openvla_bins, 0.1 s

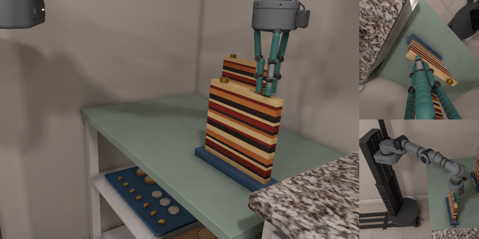R 211 -76 771, -2 94 33, -91 12 -41, 23. Base. Camera 442, 5 -94 -34

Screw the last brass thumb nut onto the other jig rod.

128 128 128 127 141 132 34 128 128 128
